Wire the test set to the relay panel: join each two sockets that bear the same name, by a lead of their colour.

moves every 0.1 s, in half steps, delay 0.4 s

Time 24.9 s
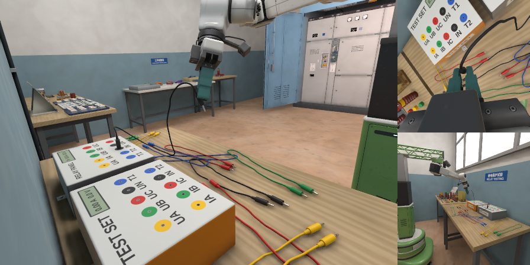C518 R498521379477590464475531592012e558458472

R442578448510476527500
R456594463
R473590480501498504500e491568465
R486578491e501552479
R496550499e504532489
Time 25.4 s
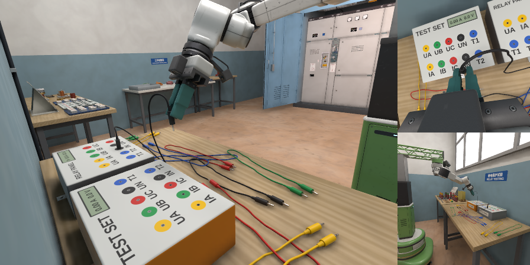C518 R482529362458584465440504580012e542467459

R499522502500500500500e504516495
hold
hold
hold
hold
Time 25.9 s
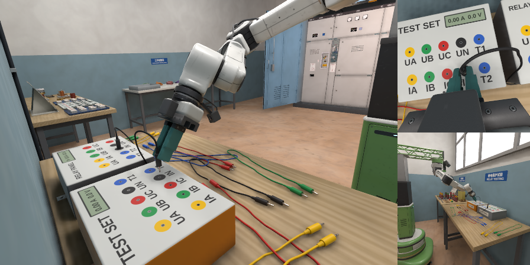C518 R475550356455582464436498577012e539483451

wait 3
R499504502
R499508502
R500510500
R500510500
R500510500
R500510500
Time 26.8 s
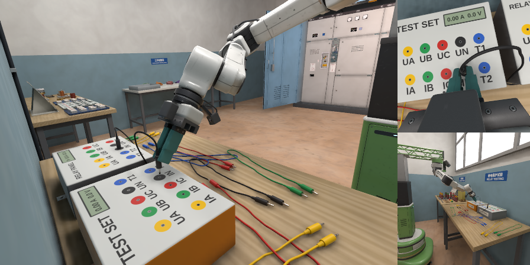C518 R475550356455582465436498577012e540483451

hold
hold
hold
R502510501
R502520501
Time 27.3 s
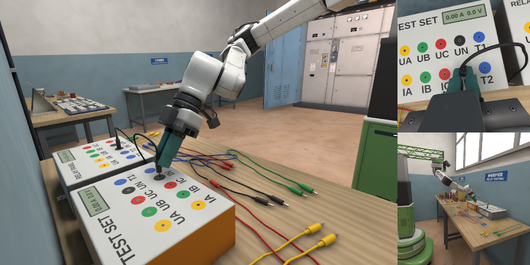C518 R475553356455582464436498577012e540485451

R501528503
R501528503
R503526503
R503520503
R503510503
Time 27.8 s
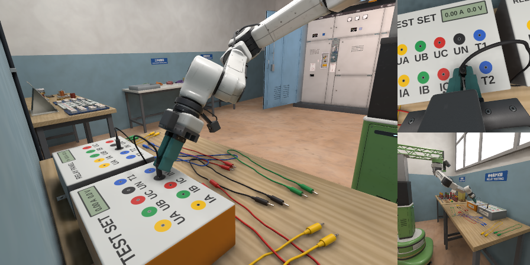C518 R475555356455581464436498577012e541487450

R501502503
R502498501
R502496501
hold
R501494503
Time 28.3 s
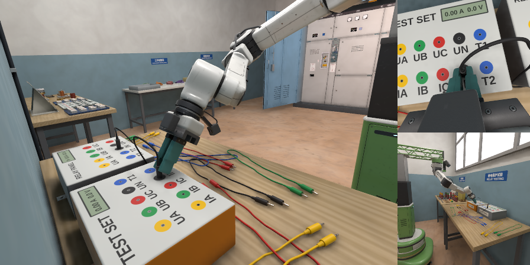C518 R474556356454581463436498577012e542489450

hold
hold
R501496503
R501498503500500500510
hold
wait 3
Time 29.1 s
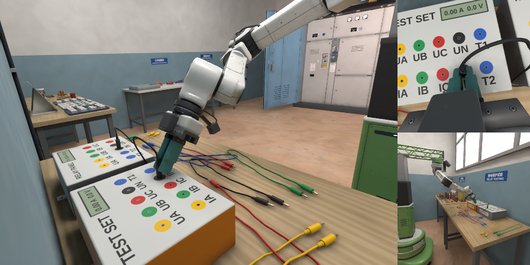C518 R474556356455582464436498577012e541488450

hold
hold
hold
hold
hold
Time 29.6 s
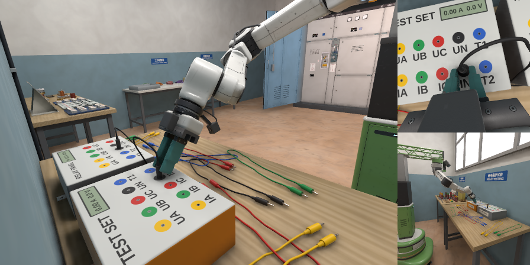C518 R475556357455582464436498577022e541488450

R501500498
hold
R501500498
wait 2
R510468508e499474515
R519434517e501450528
R517402523e500424536
R508386524501496498500e498404535
R501384534503480499500e503372539
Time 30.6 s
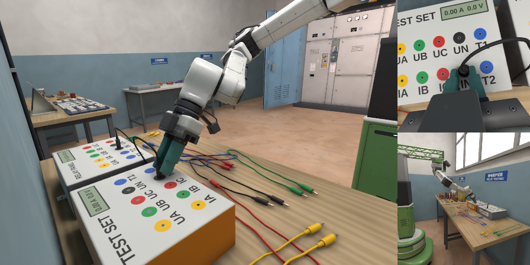C518 R475556356455582464436498577022e541488450

R499394546503464497500
R499420551504456495500
R498444548506452496500
R493462549506454496500
R493470549508458496500
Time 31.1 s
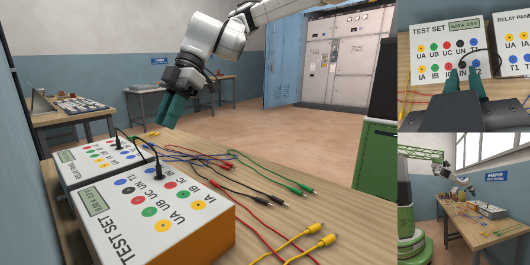C518 R478529364459583461429498570022e541466459

R494476553510456495500
R495480562512452496500
R494484572515448495500
R493488580518444496500
R491492586522444499500
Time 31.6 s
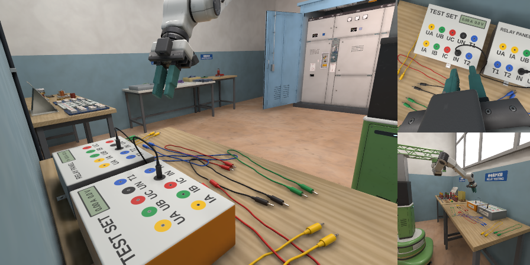C518 R476517377479586454407497537022e544432460

R489498592523444500500e490506492
R485508597527446503500e489500490
R482518598529448508500e491496490
R482528600532450511500e494498494
R480534599533452516500e500500500
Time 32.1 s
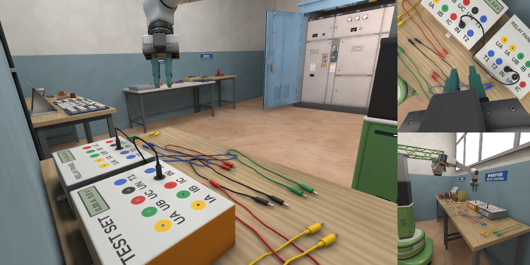C518 R474513398502593464401498489022e545436461

R477546596535456521500
R476556591536460525503
R476564585536462530500
R476570579535464534500e520524522
R475574570535468538500
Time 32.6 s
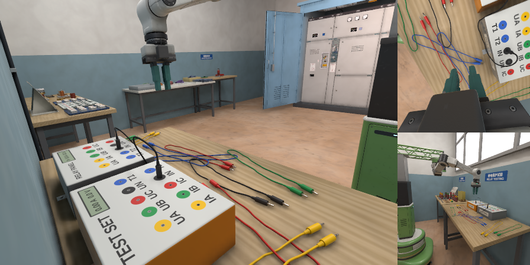C518 R469520423503600492416498445022e543436460

R475574563534472542500
R476574555531476543500
R476570549529478544500
R476570544526482545500
R477570541524484545500
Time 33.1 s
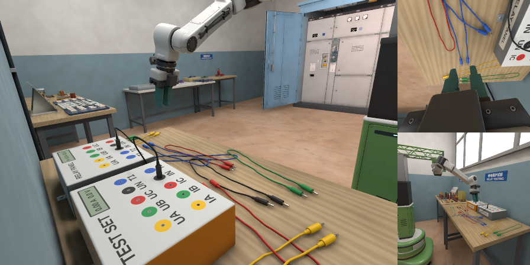C518 R462537445474594521438500421025e547442465

R473576539521488542500
R471584539517492536500
R474580531510494525500e531628466
R478564520506496513500e521598465
R488538511
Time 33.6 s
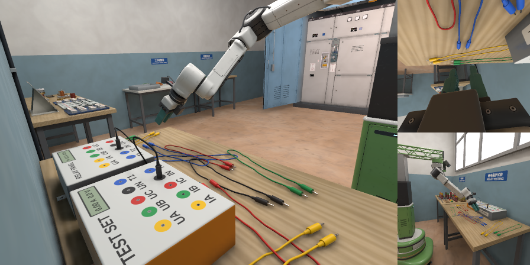C518 R456555458437570535452501412025e557468470

hold
hold
hold
hold
R483512505499500502500
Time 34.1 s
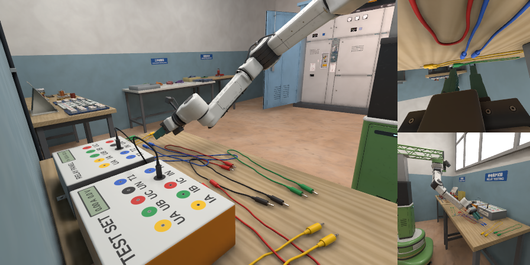C518 R450571465427557538455501411025e563495464

R468526512
R461532514499500502500
R465528515
R472526513
R480524510
R489518507
